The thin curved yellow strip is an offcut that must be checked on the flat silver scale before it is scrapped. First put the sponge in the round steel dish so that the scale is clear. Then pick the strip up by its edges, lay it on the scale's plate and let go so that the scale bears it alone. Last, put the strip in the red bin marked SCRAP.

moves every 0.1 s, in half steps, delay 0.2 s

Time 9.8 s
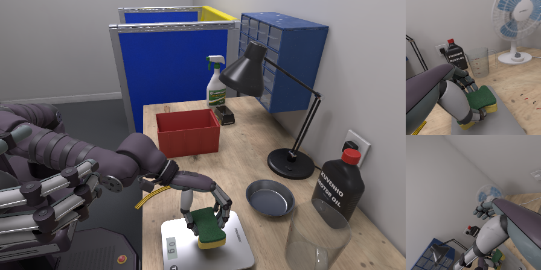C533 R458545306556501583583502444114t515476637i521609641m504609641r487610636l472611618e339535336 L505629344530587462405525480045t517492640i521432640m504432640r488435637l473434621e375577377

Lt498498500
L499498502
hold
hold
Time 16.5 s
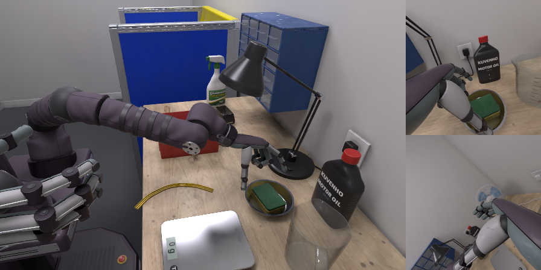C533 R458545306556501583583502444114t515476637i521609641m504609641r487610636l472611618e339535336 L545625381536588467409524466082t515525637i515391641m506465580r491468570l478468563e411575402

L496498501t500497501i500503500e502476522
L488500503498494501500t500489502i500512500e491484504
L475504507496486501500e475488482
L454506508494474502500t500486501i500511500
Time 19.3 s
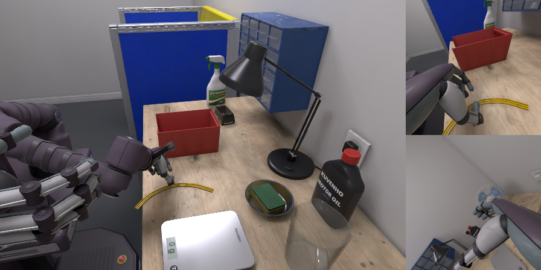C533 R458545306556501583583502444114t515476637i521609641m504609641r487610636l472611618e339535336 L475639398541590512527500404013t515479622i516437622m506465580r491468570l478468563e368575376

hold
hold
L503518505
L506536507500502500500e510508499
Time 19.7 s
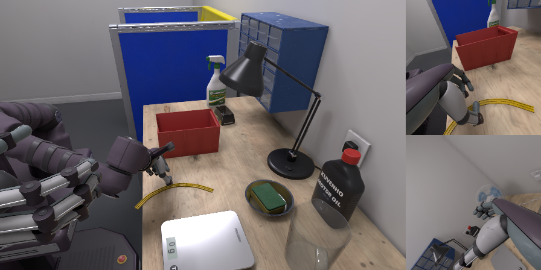C533 R458545306556501583583502444114t515476637i521609641m504609641r487610636l472611618e339535336 L475640398540591512529500404013t515479622i516437622m506465580r491468570l478468563e369575376

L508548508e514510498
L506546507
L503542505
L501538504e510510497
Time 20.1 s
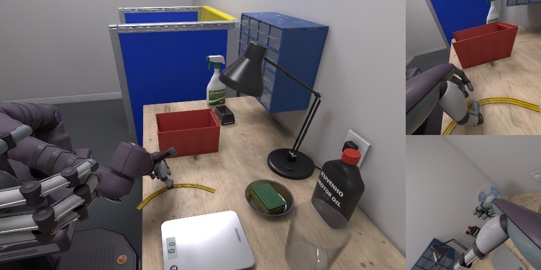C533 R458545306556501583583502444114t515476637i521609641m504609641r487610636l472611618e339535336 L476646399540591512528500404013t515479622i516437622m506465580r491468570l478468563e371576376

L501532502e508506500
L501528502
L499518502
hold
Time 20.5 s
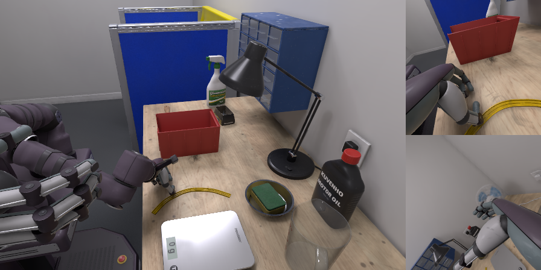C533 R458545306556501583583502444114t515476637i521609641m504609641r487610636l472611618e339535336 L476652399540591512528500404013t515479622i516437622m506465580r491468570l478468563e372577376

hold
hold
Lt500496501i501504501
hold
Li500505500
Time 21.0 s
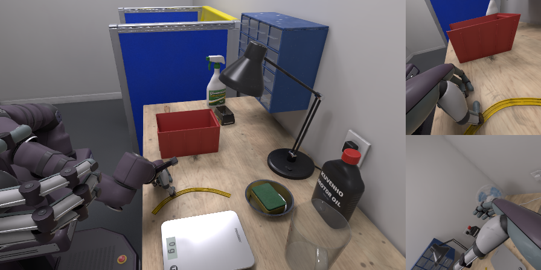C533 R458545306556501583583502444114t515476637i521609641m504609641r487610636l472611618e339535336 L476652399541591512528500404013t516479621i516437622m506465580r491468570l478468563e372578376

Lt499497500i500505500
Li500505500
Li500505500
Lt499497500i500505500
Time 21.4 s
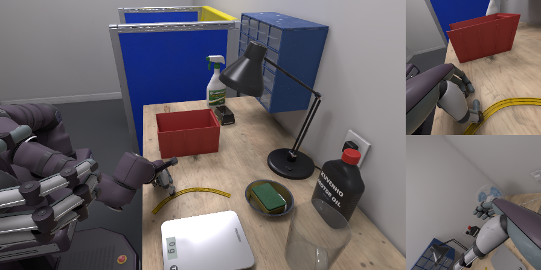C533 R458545306556501583583502444114t515476637i521609641m504609641r487610636l472611618e339535336 L476652399541591512528500404006t517475621i516443623m506465580r491468570l478468563e372578376

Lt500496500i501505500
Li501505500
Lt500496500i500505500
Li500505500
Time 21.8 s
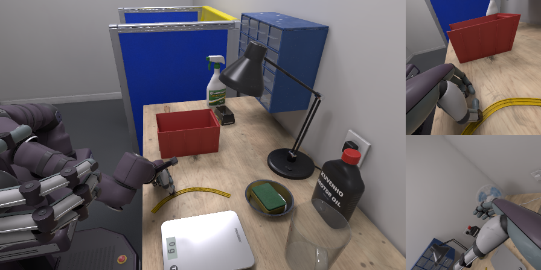C533 R458545306556501583583502444114t515476637i521609641m504609641r487610636l472611618e339535336 L476652399540591512528500404001t517472621i517448623m506465580r491468570l478468563e372578376

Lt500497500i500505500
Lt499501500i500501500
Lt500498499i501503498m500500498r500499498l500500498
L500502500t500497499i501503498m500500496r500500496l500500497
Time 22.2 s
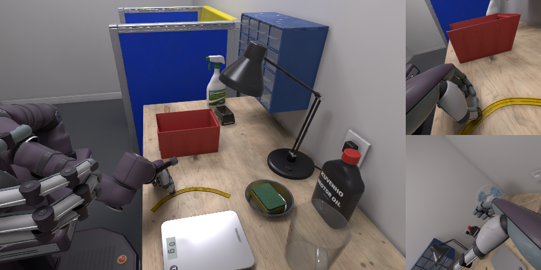C533 R458545306556501583583502444114t515476637i521609641m504609641r487610636l472611618e339535336 L476652399540591512528500404000t517469621i517452623m506465579r491468570l478468563e372578376

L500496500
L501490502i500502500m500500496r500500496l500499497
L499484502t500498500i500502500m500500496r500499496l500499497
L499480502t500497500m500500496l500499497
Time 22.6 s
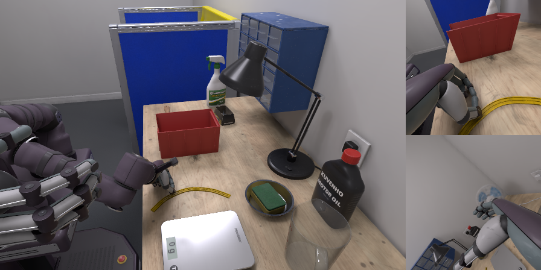C533 R458545306556501583583502444114t515476637i521609641m504609641r487610636l472611618e339535336 L476652399540591512528500404000t517467620i518454621m507465575r491468566l478468559e372578376

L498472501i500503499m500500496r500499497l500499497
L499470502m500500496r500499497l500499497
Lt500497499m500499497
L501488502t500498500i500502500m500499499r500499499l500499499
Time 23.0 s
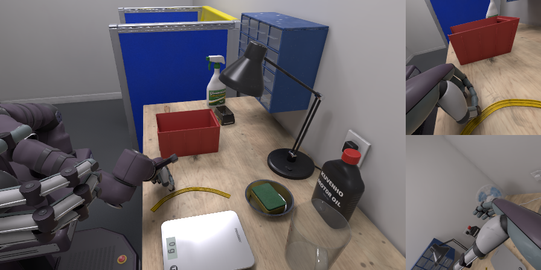C533 R458545306556501583583502444114t515476637i521609641m504609641r487610636l472611618e339535336 L476649399540591512528500404000t517466621i518455622m507465570r491466561l477466555e372576376

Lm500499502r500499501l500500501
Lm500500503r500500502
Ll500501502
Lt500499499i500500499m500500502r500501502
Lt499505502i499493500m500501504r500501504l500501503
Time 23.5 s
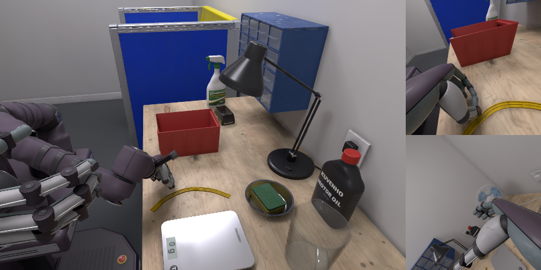C533 R458545306556501583583502444114t515476637i521609641m504609641r487610636l472611618e339535336 L476647399540591512528500404000t517466622i518455623m507464571r491466562l477466556e372575377

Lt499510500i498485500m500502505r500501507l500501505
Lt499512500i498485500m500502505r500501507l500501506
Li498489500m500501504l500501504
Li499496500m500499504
